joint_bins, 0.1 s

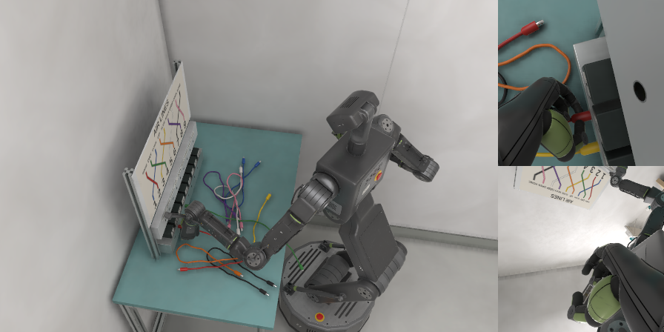R joints -49 21 19 131 -14 75 -102, 197 -234 318, 16 10 98, 32 94 -15, 17, tips 17 24 107, 17 69 108, 6 44 74, -10 40 66, -21 39 59. L joints 16 44 2 87 39 -88 138, 504 476 44, 69 -31 -65, 43 -55 72, 1, tips 13 -35 106, 18 -58 109, 6 -46 63, -10 -44 56, -22 -42 51. Torso joints 454. Base. Camera -436 1106 1746, 42 -48 -77, -76 -64 -2

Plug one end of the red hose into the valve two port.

128 128 128 128 128 128 128 47 128 128 128 128 128 128 128 128 128 128 128 128 128 128 128 126 126 136 123 138 134 122 0 128 128 128 128 128 128 128 128 128 128 128 128 128 128 128 128 128 128 128
